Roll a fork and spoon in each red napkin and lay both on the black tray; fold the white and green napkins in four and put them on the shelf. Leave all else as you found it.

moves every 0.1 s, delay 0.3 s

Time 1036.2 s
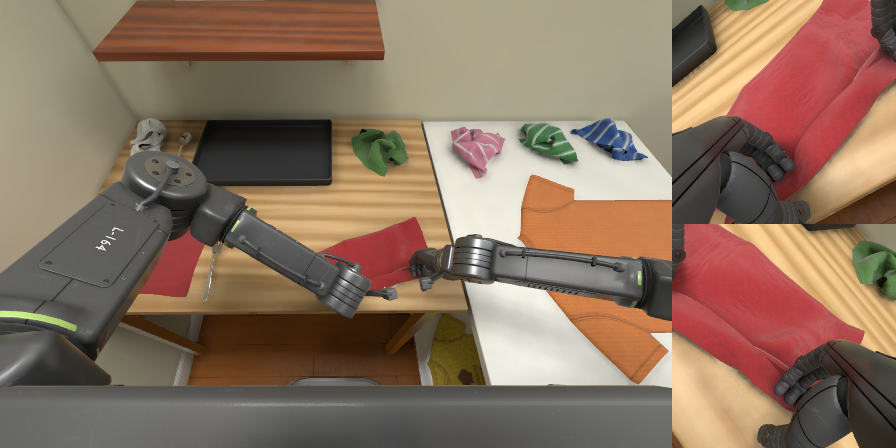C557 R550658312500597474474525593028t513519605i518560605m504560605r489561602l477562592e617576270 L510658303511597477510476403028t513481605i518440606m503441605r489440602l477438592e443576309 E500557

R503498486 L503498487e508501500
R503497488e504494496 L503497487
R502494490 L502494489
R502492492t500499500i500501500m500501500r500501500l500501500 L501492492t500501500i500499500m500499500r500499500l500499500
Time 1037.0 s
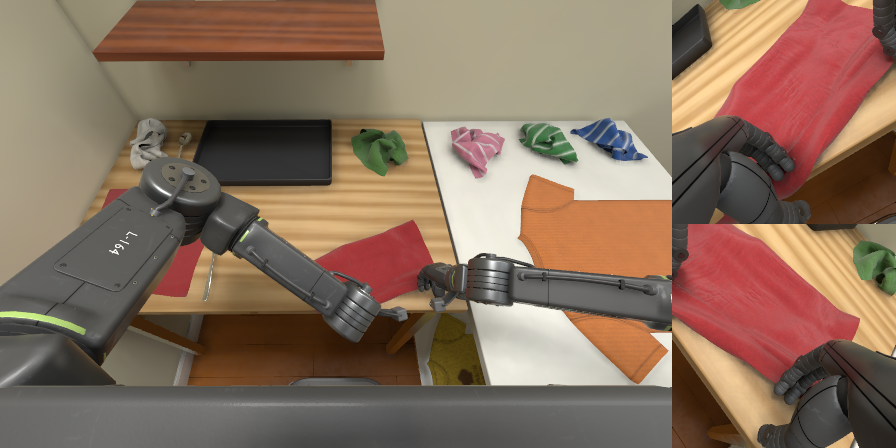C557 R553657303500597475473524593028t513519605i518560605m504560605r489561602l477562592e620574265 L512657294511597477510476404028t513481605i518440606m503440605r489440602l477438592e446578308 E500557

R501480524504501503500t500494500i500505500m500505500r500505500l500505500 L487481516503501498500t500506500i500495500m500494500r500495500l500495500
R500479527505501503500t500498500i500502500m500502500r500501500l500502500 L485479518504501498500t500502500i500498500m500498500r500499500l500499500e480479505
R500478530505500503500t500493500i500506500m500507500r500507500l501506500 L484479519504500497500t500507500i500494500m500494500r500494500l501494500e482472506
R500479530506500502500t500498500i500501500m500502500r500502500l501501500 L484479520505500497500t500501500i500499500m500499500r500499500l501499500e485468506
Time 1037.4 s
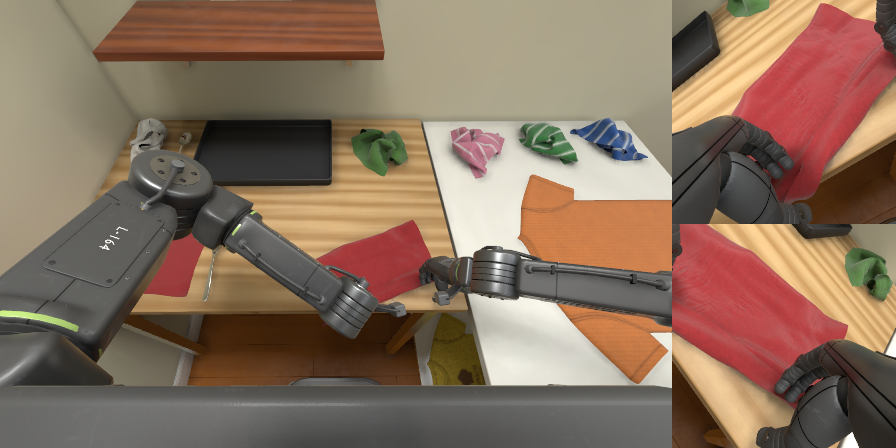C557 R553651308498597478473521594034t512516605i518563605m503563605r489563603l476565592e622571265 L510651297513597479509478403034t512484605i518437606m503437605r489437602l476435592e442573310 E500557

R500480529505500502500t500493500i500506500m500506500r500507500l500506500 L484480520504501497500t500506500i500494500m500494500r500493500l500494500e485468504
R500482527505500502500t500498500i500502500m500501500r500501500l500502500 L485482518504501498500t500502500i500498500m500498500r500498500l500498500
R500485522504500502500t500493500i500507500m500506500r500506500l500506499 L487485514503501498500t500507500i500493500m500493500r500493500l500494500
R500488517504500502500i500506500m500506500r500505499l500504499 L490489511t500506500i500494500m500494500r500494500l500496499
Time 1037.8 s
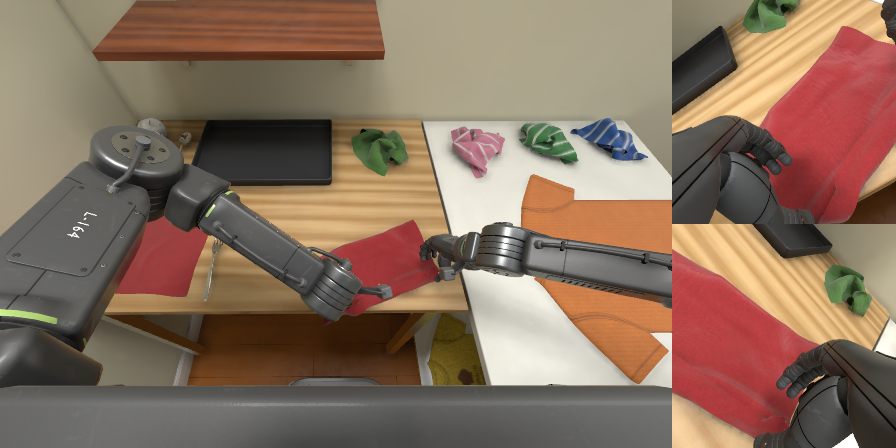C557 R554644318495599484472514595044t512511605i518567605m503568605r489568603l477570592e622568266 L505644304516597484508482402044t512489605i518433606m503433605r489432602l477430592e436563312 E500557

R499492509 L494493506501500499500
Ll500498499
Rl500501500
Ll500499500
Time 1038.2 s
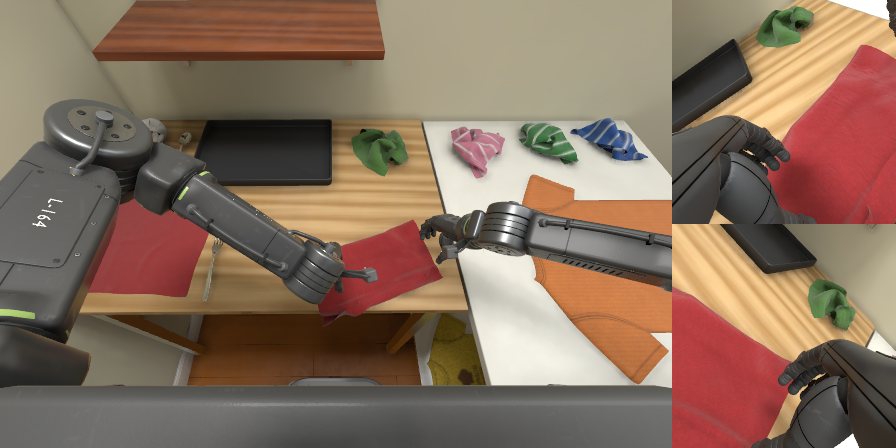C557 R554640325493599488472510596055t512505605i518574605m503573605r489574602l477576591e621567268 L502639309518597487507485401055t512494605i518427606m503427606r489426603l477425591e432559311 E500557

hold
R499500500t500498500i500502500m500502500r500502500l500502499 L499500500t500502500i500498500m500498500r500499500l500499500
R495502504501500500500 L500502504502499500500
R491505508502499500500t500496500i500503500m500503500r500504500l500504499 L502505510503497500500t500504500i500497500m500497500r500497500l500497499
R486508513503498500500i500503500m500503500 L505508516505495501500i500497500m500497500r500497500
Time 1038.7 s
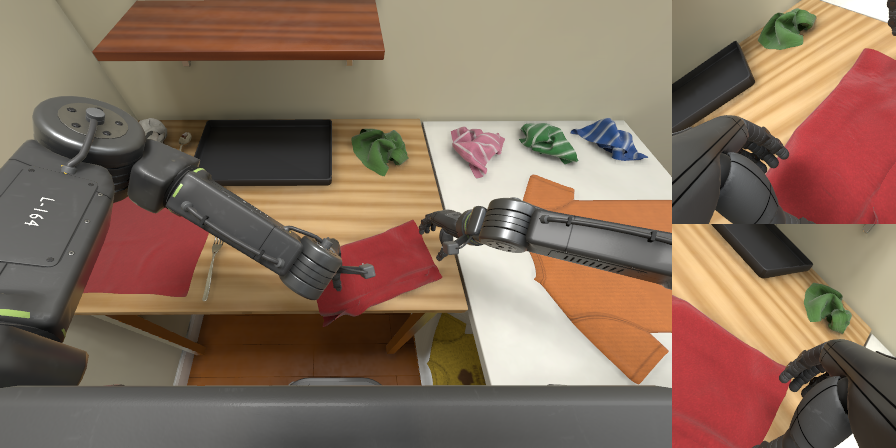C557 R554639327492599489472509596059t512503605i518576605m503576605r489576602l477577591e621567268 L501639310518597487507485401060t512497605i518425606m503424605r489424602l477422591e431558311 E500557

R483510517504497500500t500496500i500503500m500503500r500503500l500505498 L506510521506493501500t500504500i500497500m500497500r500496500l500497499
R481512520505496500500t500496500i500504500m500504500r500504500l500504498 L507512524507492501500t500504500i500496500m500496500r500496500l500497499e517509502
R480513521505496499500 L507513525507492501500r500496500l500497499
R480513520505496499500t500496500i500504500m500504500r500504500l500503499 L508514524507493502500t500503500i500496500m500496500r500496500l500497498
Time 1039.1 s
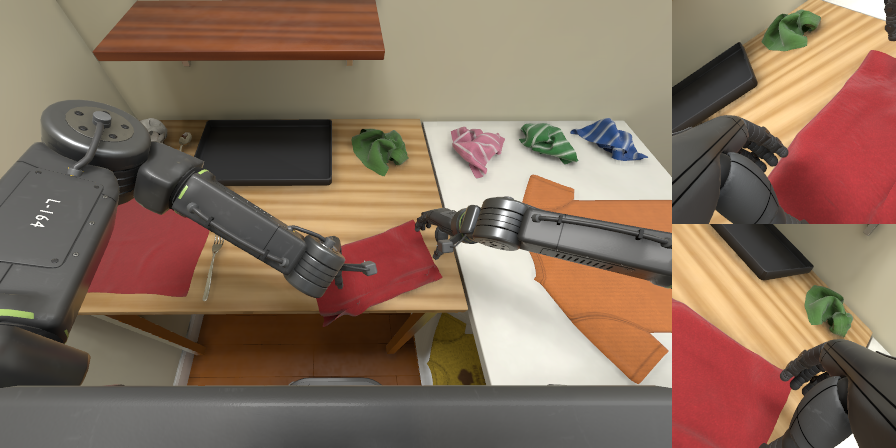C557 R551641330492599491471506595067t512499605i518579605m503579605r489580602l477580590e619570272 L503641314518598491511489401067t512501605i518421606m503421605r489421603l476420590e433561312 E500557

R482513518505497500500i500503500m500504500r500503500e483511518 L507514522507493502500t500503500i500497500m500496500r500496500l500497498
R485514513504498500500 L505514517506495502500
R490514509503498500500l500502499 L503514512504496501500l501500500
R494514504 L501514505
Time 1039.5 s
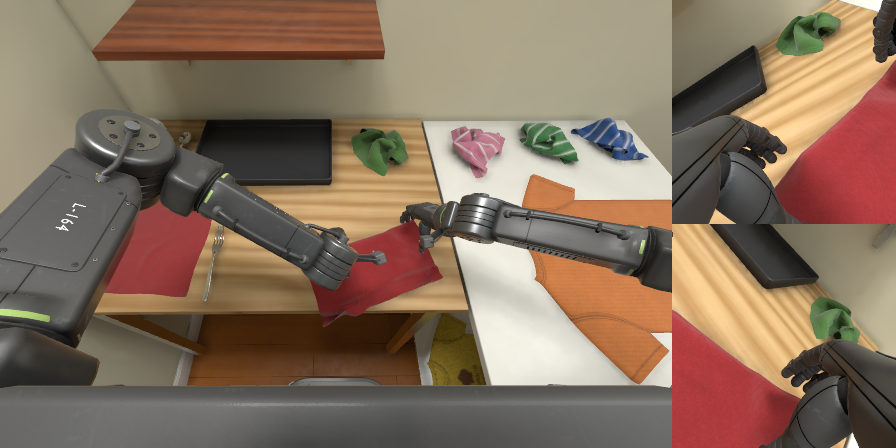C557 R544645338493600496466502594077t512494605i518584605m503583605r489584602l477583588e613575278 L505645323516599500520497402077t512505605i518416606m503417606r489416603l476417588e440564312 E500557

R497514501 L500514501
R499515499 L499515499
R499515499 L499515499
R499515499 L499515500l499500500
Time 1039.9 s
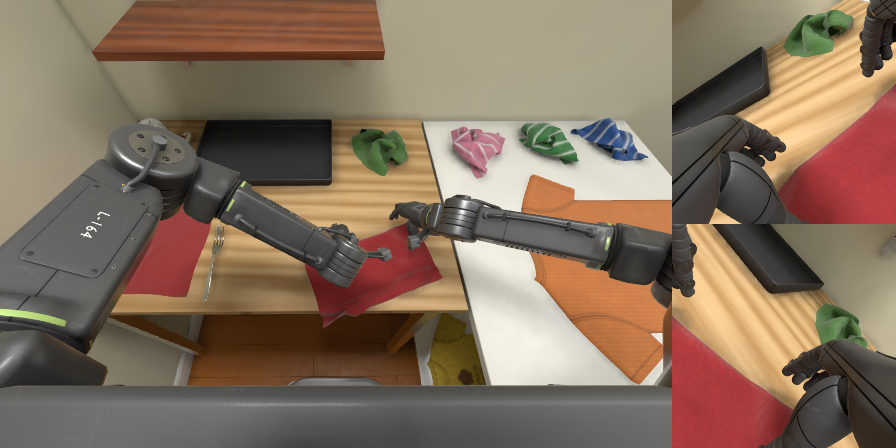C557 R541650341493600499464499593079t512494604i518585605m503586605r489585602l477586587e610577280 L507650328515599505524502403080t512507604i518415606m503414606r489414603l477416587e442568311 E500557

R499514499 L499513500e505507498
R499511499 L499512499
R499509499 L499509498
L499505499l501500500
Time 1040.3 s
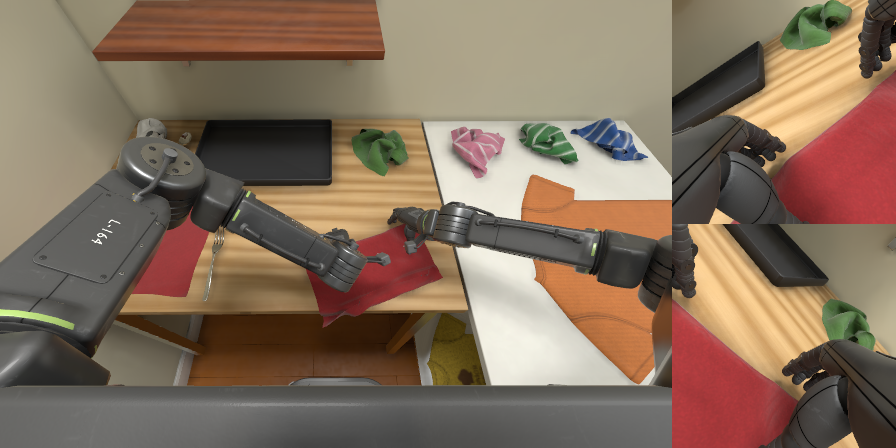C557 R541656341493600499464499593079t512494604i518585605m503586605r489585602l477586587e608580280 L507655328515599505524502403080t512507604i518415606m503414606r489414603l477416588e443572310 E500557

hold
hold
hold
Rt500503501i500499500m500499500r501499500l500499501 Lt501498501i500499500r500503500l499501501
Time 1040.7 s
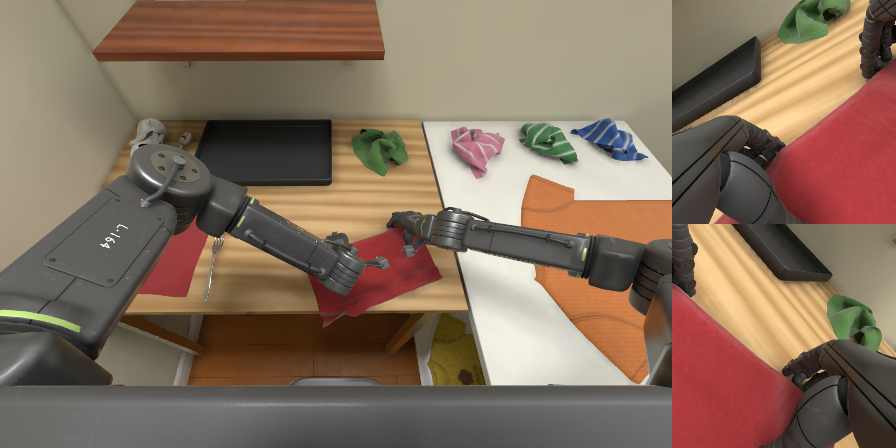C557 R541660341493600499464499593079t512494604i518585605m503586605r489585602l477586587e607582280 L507659328515599505524502403080t512507604i518415606m503414606r489414603l476416588e444574310 E500557

Rt501510502i499495501m500497500 Lt501491502i499503501m501502500r500505500l499502501
Rt500502500i500498500m501500500r500497500l500497501 Lt500498500i499500500r500501500l499498499
Rt500508501i500496501m500498500r500495500l500496502 Lt500499500i500502500m500503500r500501500l500501500
Rt500496499i500500499m500498500r500498500l500501500
Rt500505501i500497501m500497500r500496500l500498501 Li500502500l500499500
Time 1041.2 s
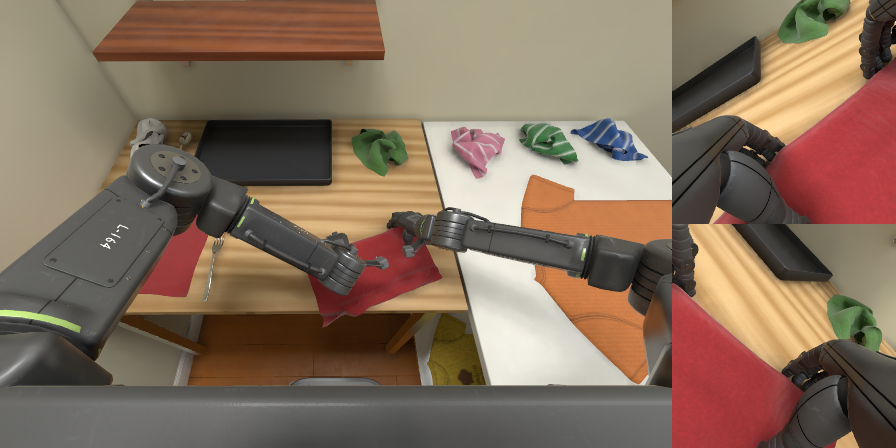C557 R541660341493600499464499593071t513500606i517582606m503584605r490584602l477584588e607582280 L507659328515599505524502403074t513502606i517416606m504416606r489417603l476417588e444574310 E500557

Rt501517500i500491501m500494500l500497501 Lt500492502i500503501m500503500r500504500l500502501
Rt501529499i500485501m500492500r500497500l500496502 Lt500502499i500500499m500501499r500500499l500500501
Rt501523498 Lt500498500i500501500m500501500r500503500l501503501
Rt500509498i500494499m500496500r500496500l500498501 Lt500487501i500507501m500504500r500503500l501504502
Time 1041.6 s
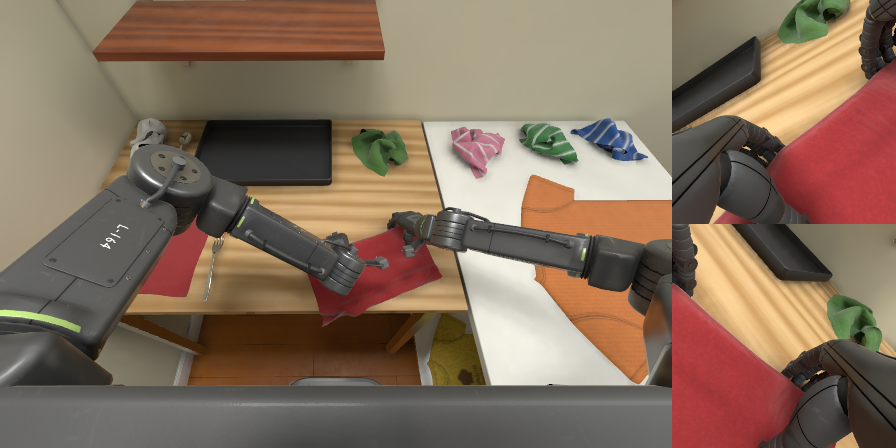C557 R541660341493600499464499593063t513504606i518579607m504581605r490579602l477580590e607582280 L507659328515599505524502403071t513502606i518418606m503418606r489418603l476416588e444574310 E500557

Rt500506496i500489497m500487499r500491500l500493501 Lt500500499i500502499m500502500r500501500l500501501
Rt500504497i500488497m500484499r500486500l500488501 Lt500500499i500501500r500503500l500501501
Rt500501499i500492498r500484500l500485500 Lt500492500i500504500m500504500r500504500l500502501
Rt500496501i500498500m500495500r500486500l500488500 Lt501475498i500513500m500509500r500505500l500503501
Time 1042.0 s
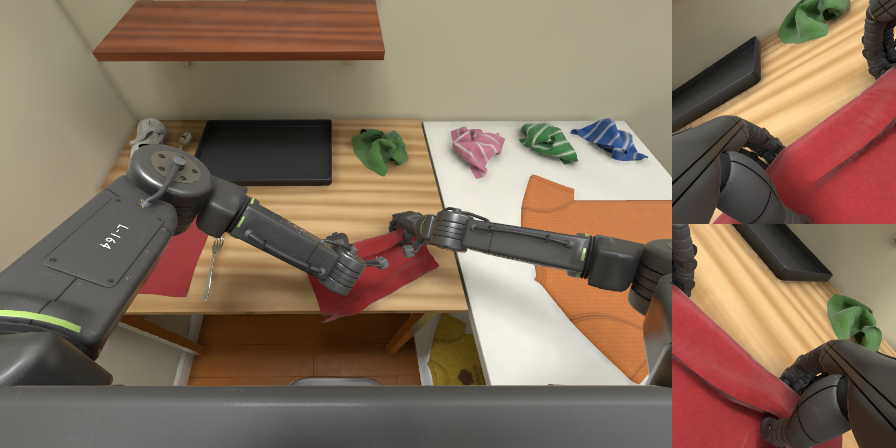C557 R541660341493600499464499593031t513525604i518565606m504572605r490575602l477575592e607582280 L507659328515599505524502403059t513494606i517423607m503421605r489421602l477422590e444574310 E500557

Rt499494502i500502501m500501501r500493500l500494500 Lt501479499i500512500m500508500r500504500l500503501
Rt499488502i500509502m500508501r500505501l500504501 Lt500510498i500496499m500499500r500499500l500499500
Rt499481501i500515501m500514501r500516501l500513500 Lt500498499i500507499m500511500r500503500l500502500
Rt500481500i500516500m500514500r500516500l500515499 Lt500490497i500511498m500514499r500508500l500508500
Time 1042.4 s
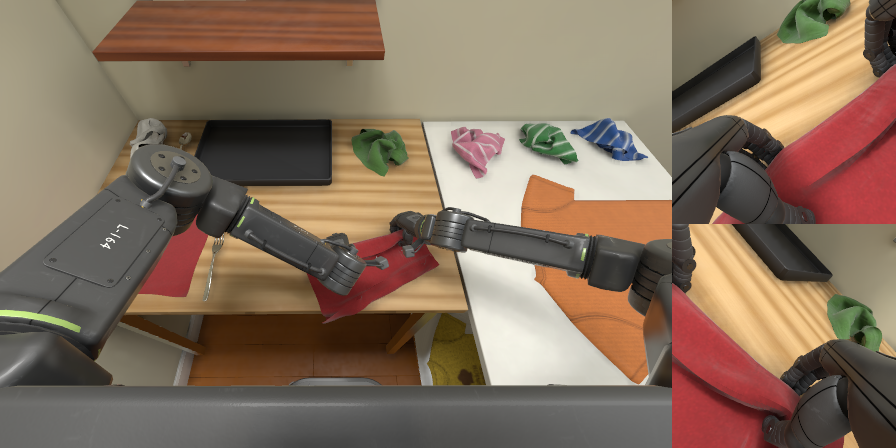C557 R541660341493600499464499593022t513524604i518558605m504560605r490558602l477560592e607582280 L507659328515599505524502403038t513480605i518431606m503428605r489426602l477424591e444574310 E500557

Rr500512499 Lt500507500i500498500m500499500r500502500l500501500
Lt499517500i500488500m500488500r500495500l500495498
Rl500502499 Lt499521500m500485500
Rl500502499 Lt500510500m500493500l500496499
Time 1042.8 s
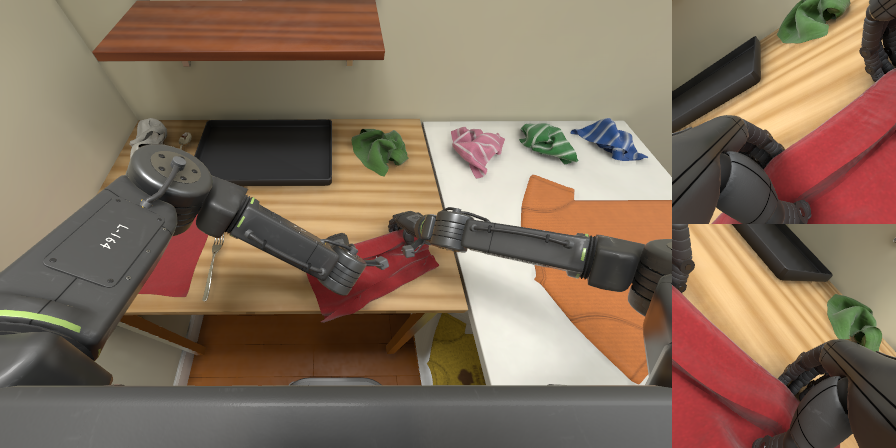C557 R541660341493600499464499593058t513505605i518575606m503575606r490574602l477575592e607582280 L507659328515599505524502403030t513479604i518437605m503437605r489431602l477430592e444574310 E500557

Rl500502499 Lt500503500
Rl500502500
Rt500503500i500499500r500495500l500496501 Lr500504500l500504501
Rt500511500i500495500m500498500r500494500l500495501 Lt500492500i500504500m500502499r500505500l500505501
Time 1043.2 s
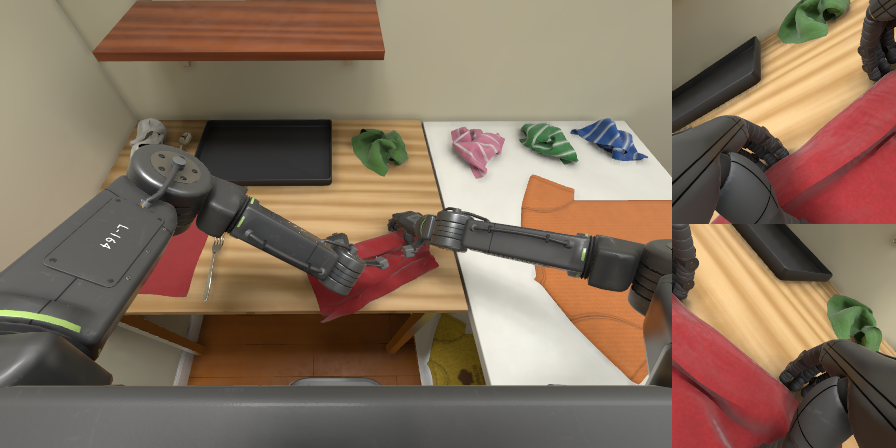C557 R541660341493600499464499593061t513502604i518576605m503576605r489577602l477577591e607582280 L507659328515599505524502403062t512498605i518424605m503423605r489424602l477422590e444574310 E500557

Rt500503500i500498500r500498500l500498501 Lt500499500i500502500m500502500r500501500l500502501
Rt500508500i500496500m500497500r500497500l500497500 Lt500498500m500501500r500502500l500501500
Rt500497500i500499500r500501500l501500500 Lt501487499i500508500m500505500r500504500l500504500
Ri500499500r500501500l500501500 Lt500500499i500501500m500502500r501500500l500501500
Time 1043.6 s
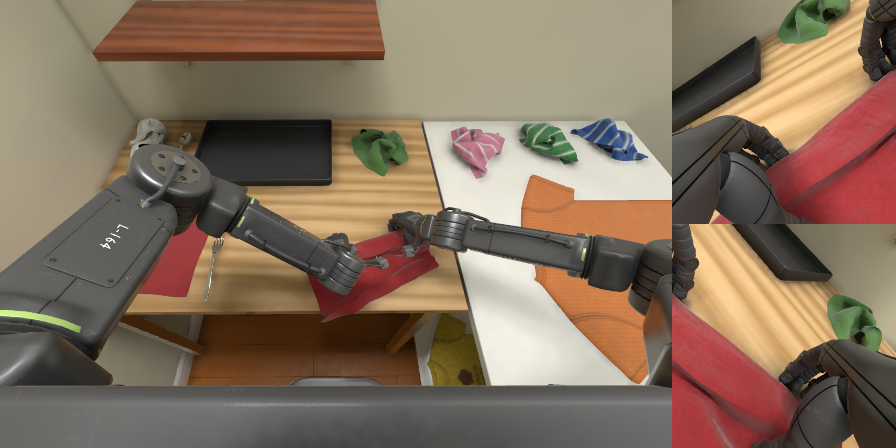C557 R541660341493600499464499593052t513509604i518573605m503575605r490572602l477574592e607582280 L507659328515599505524502403056t512494605i518426605m503425605r489427602l477426592e444574310 E500557

Ri500501500l500501500 Lt500493500i500505500m500504500r500503500l500502500
Rl500501500 Lt500506500i500497500m500499500r500497500l500497500
Lt500504500
Lm500499500l500497500
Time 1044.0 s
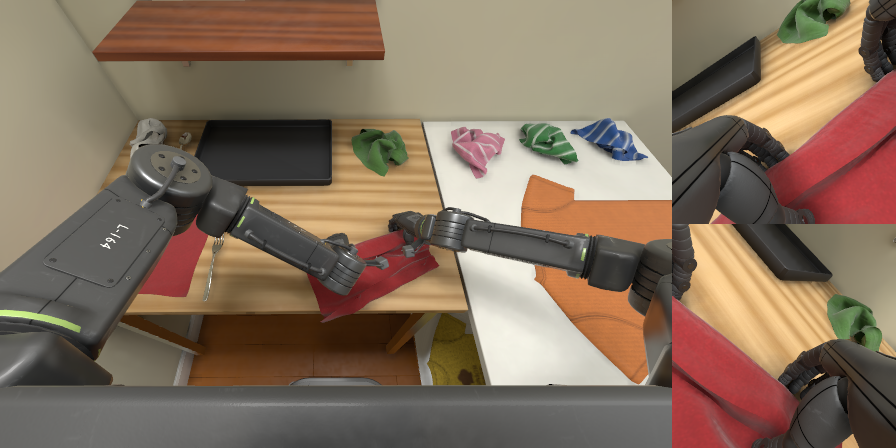C557 R541660341493600499464499593053t513507604i518572605m503573605r489573602l477575592e607582280 L507659328515599505524502403048t513490604i518430605m503428605r490429602l477428592e444574310 E500557

hold
hold
Rt500502500r500495500l500495500 Lt500498500r500505500l500505500
Rt500509500i500496500m500498500r500494500l500494500 Lt500491500i500504500m500502500r500506500l500506500
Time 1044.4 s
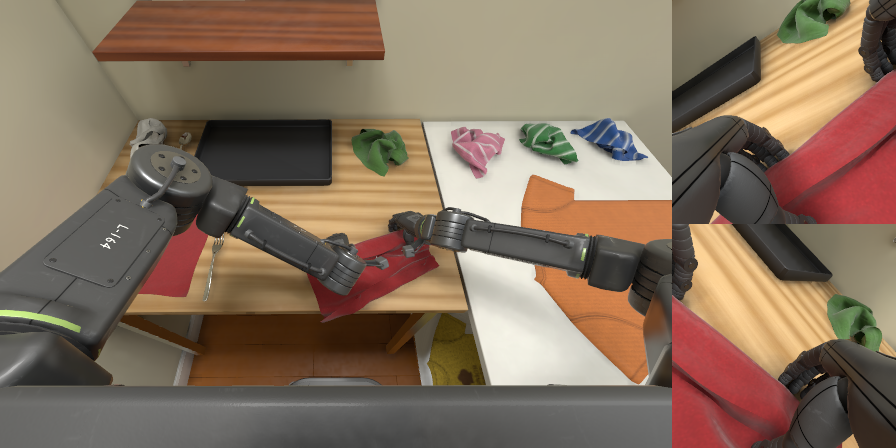C557 R541660341493600499464499593054t513506604i518573605m503573605r489573602l477575592e607582280 L507659328515599505524502403054t513494604i518428605m503427605r489427602l477425592e444574310 E500557

Rt500503500i500498500r500498500l500499500 Lt500497500i500502500r500501500l500501500
Rt500507500i500496500m500498500r500497500l500498500 Lt500494500i500503500m500502500r500503500l500502500
Rt501513498i500492499m500495499r500496500l500497500 Lt501487498i500507499m500505499r500504500l500504500
Rt500502500i500495500m500495500r500497500l500497500 Lt500498500i500504500m500505500r500504500l500504500
Rt500499500i500499500m500498500l500498500 Lt500499500m500501500r500503500l500503500
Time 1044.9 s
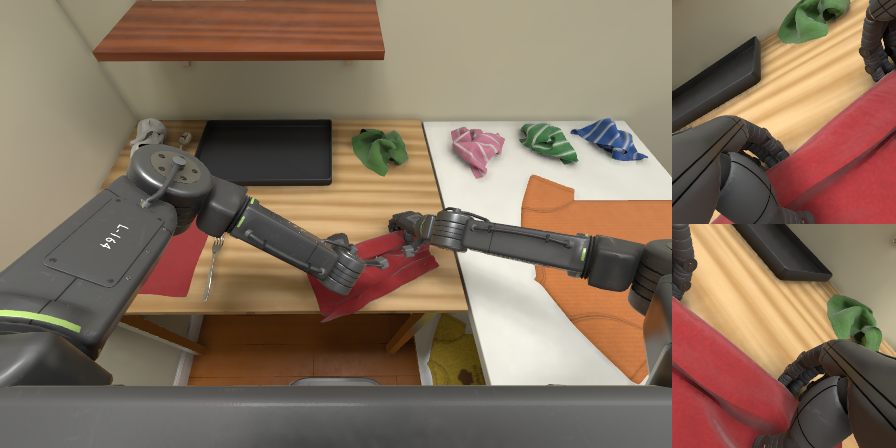C557 R541660341493600499464499593047t513511604i518570605m504572605r489569602l477571592e607582280 L507659328515599505524502403047t513489604i518430605m503429605r489430602l477429592e444574310 E500557

Rt500505500i500496500m500498500r500496500l500495500 Lt499506501m500502501r500500499l500499500
Rt501517497i500491499m500496499 Lt500499500i500504500m500505500r500504500l500503500
Rt502527492i500486497m500493498 Lt500499500m500505500r500503500
Rt502525491i499485497m500491499r500496500l500497500 Lt500495500i500503500m500501500r500505500l500505500
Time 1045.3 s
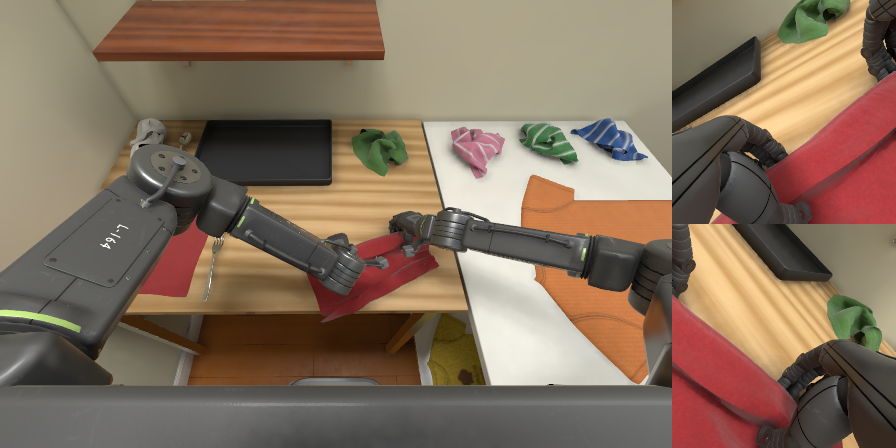C557 R541660341493600499464499593038t513515604i518566605m504567605r489566602l477567592e607582280 L507659328515599505524502403038t513484604i518434605m503432605r489434602l477433592e444574310 E500557

Rt501514496i499489498r500495500l500496500 Lt501484497i500508499m500503499r500504500l500504500
Rt500505499i500492499m500497500r500495500l500496500 Lt502473492i500513497m500507498r500504500l500504500
Rt499496502i500496500m500499501r500496500l500496500 Li500513497m500508498r500504500l500503500
Rt500498501i500496499m500498500r500496500l500497500 Lt502476491i499514496m500508498r500505500l500504500
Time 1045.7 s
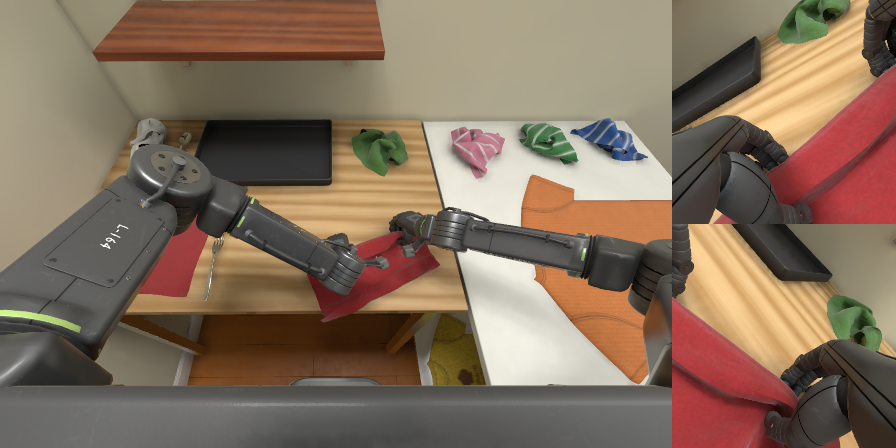C557 R541659341493600499464499593018t514531601i518561605m504562604r490561602l477562592e607582280 L507659328515599505524502403034t513484604i518437605m503436605r489438602l477436592e444574310 E500557

Rt500499501i500497500m500498500 Lt502485494m500507499r500505500l500504500
Rt501505498i500495499m500497499l500498500 Lt502488495i499511497m500507499r500505500l500505500
Rt500508498i500495499 Li500512497
Rt500509498i500495499m500497500r500497500 Lt503487495i500512497m501508498r500505499l500503500
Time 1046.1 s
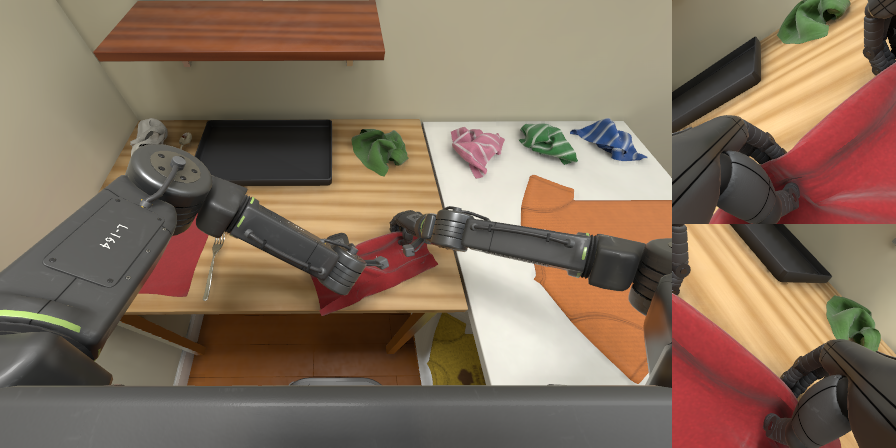C557 R541659342493600499464499593020t513526604i518558605m503561605r489557603l477557592e607582281 L507659328515599506524502403006t513462599i518446604m503442604r489443602l477442592e444574310 E500557

Rt500507498i500496499m500498500 Lt503487494i500513496l500503500
Rt500506498i500496499m500497500r500498500l500498500 Lt503486494m500508498r500505499
Rt500507498i499495499m500497499r500498500 Lt503485493i499514495l500502500
Rt500506498i499495499m500497499 Lm500509497l501502500
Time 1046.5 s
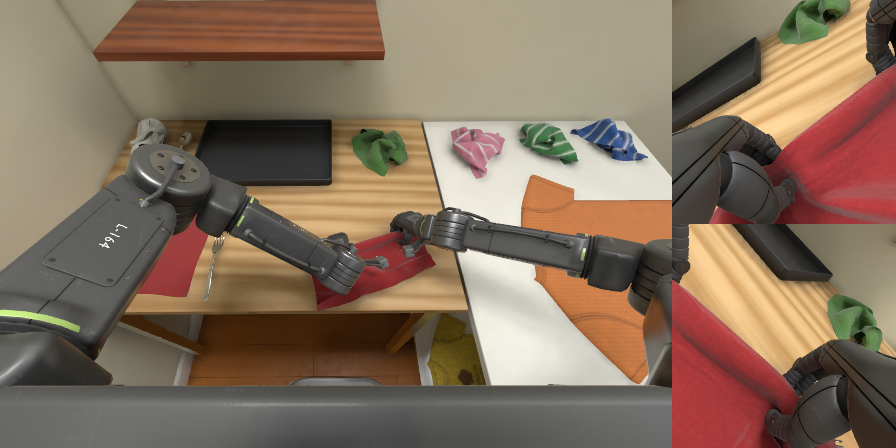C557 R541660341493600499464499593011t514532602i518553604m503558604r489554602l477556592e607582281 L507659328515599505524502403004t512462600i518447604m503444604r489445603l477446592e444573310 E500557

Rt500507498i500494499m500497500r500498500l500498500 Lr501505499
Rt500507497i500493498m500497499
Rt500508497i500492498m500497500r500498500l500498500 Lt504484492r501505499
Rt501509496i499491497m500496499r500498500l500498500 Lr501507498l500502499
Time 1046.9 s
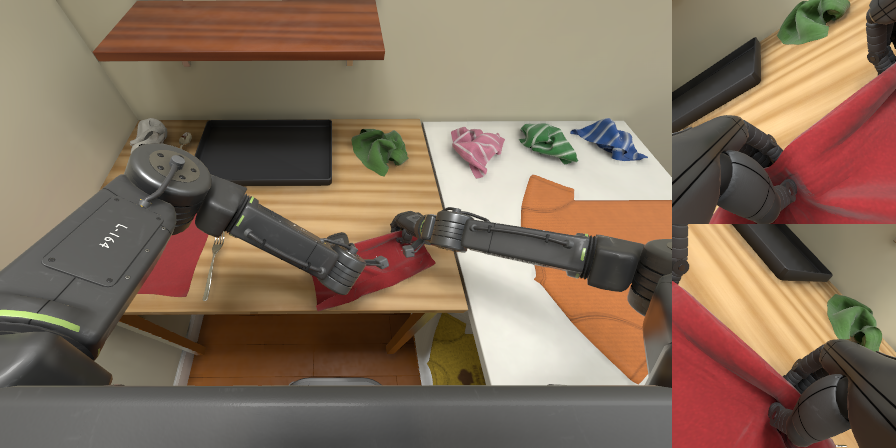C557 R541660341493600499464499593002t514538601i517551604m503555604r489552603l477554592e607582281 L507659328515599505524502403003t512462600i518448605m503445605r489446603l476448592e444573310 E500557

Rt501510495
Rt501512494i500489496m500496499r500498500l500498500
Rt501513494
Rt501514493i500488496m500496499 Li499514495
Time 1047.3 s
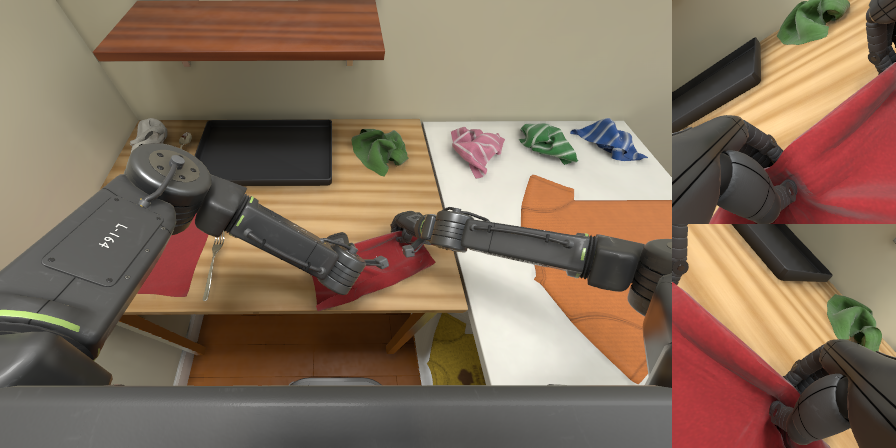C557 R541660342493600499464499593000t514539601i517551605m503552604r489550603l477551592e607582281 L507659328515599505524502403003t512462600i518448605m503445605r489447603l476449592e444573310 E500557

R499500499t502515493i499487495r500499500
Rt502516492i499485495m500496499r500498499l500499500
Rt502517491i499484494 Lt503483492m500509497
Rm500495499l500498500
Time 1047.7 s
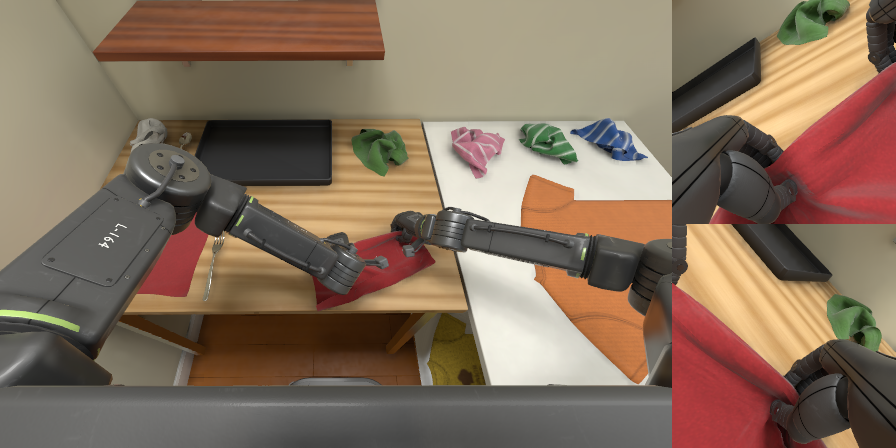C557 R541659342493600499464499593000t514541600i518551605m503550604r489549603l476550592e607582281 L507659328515599505524502403003t512462600i519449605m503445605r489447603l476449592e444573310 E500557

Rt502517490r500498500
Ri499483493m501495498 Ll501502500
hold
Rt502518490
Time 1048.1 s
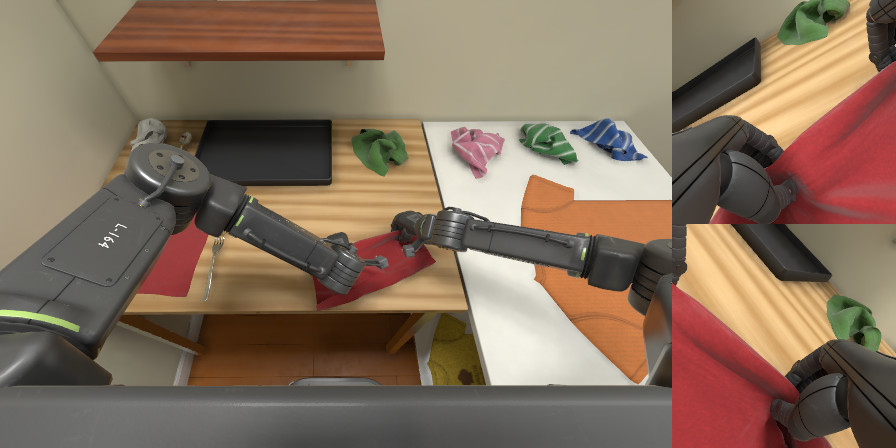C557 R541659342493600499464498593000t514541601i517551605m503549604r489547602l476548592e607582281 L507659328515599506524502403003t512463601i519449605m503446605r489447603l476449592e444573310 E500557

hold
Lt504482491
Rr500499500l500499500
Rm500495498
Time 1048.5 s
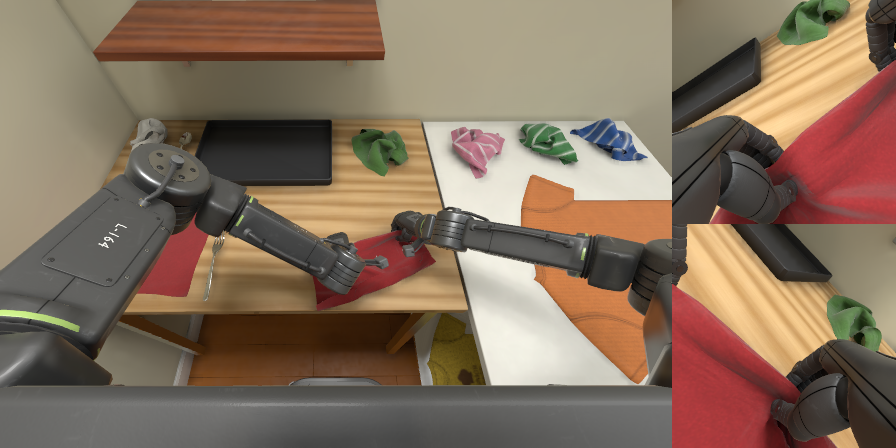C557 R541659342493600499464498593000t514541601i517551605m504549604r489546602l476548592e607582281 L507659328515599505524502403003t512463601i519449605m503446605r489447603l476449592e444573310 E500557

hold
hold
hold
hold
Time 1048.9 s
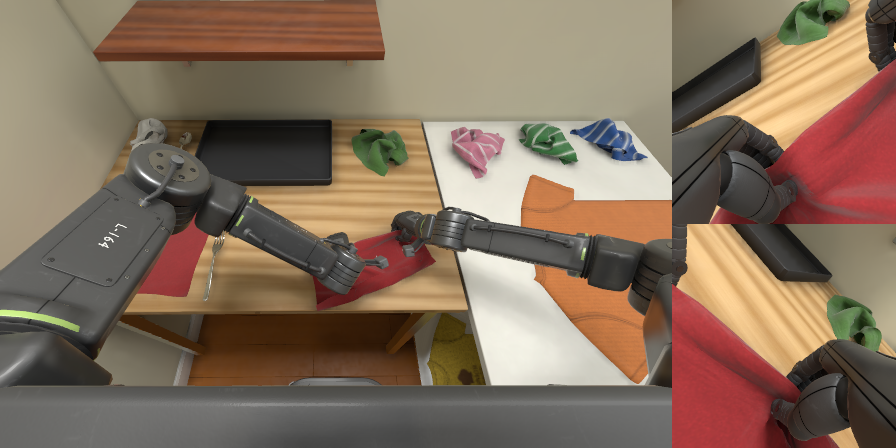C557 R541659342493600499464498593000t514541601i517551605m504549604r489546602l476547592e607582281 L507659328515599505524502403003t512463601i519449605m503446605r489447603l476449592e444573310 E500557

hold
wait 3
Li498514494m501509496
hold
hold
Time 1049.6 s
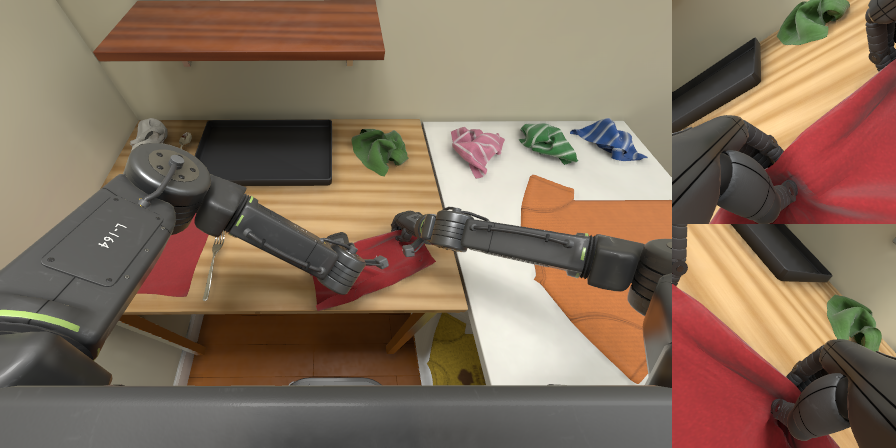C557 R541659342493600499464498593000t514541601i517551605m504549604r489546603l476547592e607582281 L507659328515599505524502403003t512463601i518449605m503446605r489447603l476449592e444573310 E500557

hold
R499498500 L499500499
R499494500500501500500 L499497500
R499491501 L499494501
R499488501 L498490502499500500500
R499486501499501499500 L498488502r500506498
